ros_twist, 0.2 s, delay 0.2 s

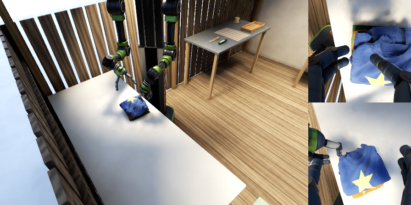R 499 -69 277, 54 42 -73, 49 -86 -13, 126, tips 0 -75 146, 12 74 147, -12 74 147. L 485 72 146, -5 -8 -100, 70 -71 2, 35, tips 0 26 146, 12 -25 146, -12 -25 146. Base. Camera 1595 446 1134, -72 -20 -66, -22 97 -5

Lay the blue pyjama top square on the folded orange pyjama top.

right_twist: {linear: {x: 0.000, y: 0.000, z: 0.000}, angular: {x: 0.00, y: 0.00, z: 0.00}}
right_gripper: {position: 0.126}
right_thumb: {thumb_x: 0.000, thumb_y: 0.000, thumb_z: 0.000}
right_index: {index_x: 0.000, index_y: 0.000, index_z: 0.000}
right_middle: {middle_x: 0.000, middle_y: 0.000, middle_z: 0.000}
left_twist: {linear: {x: -0.013, y: -0.004, z: -0.013}, angular: {x: 0.00, y: 0.00, z: 0.00}}
left_gripper: {position: 0.034}
left_thumb: {thumb_x: 0.000, thumb_y: 0.000, thumb_z: 0.000}
left_index: {index_x: 0.000, index_y: 0.000, index_z: 0.000}
left_middle: {middle_x: 0.000, middle_y: 0.000, middle_z: 0.000}
cmd_vel: {linear: {x: 0.000, y: 0.000}, angular: {z: 0.00}}
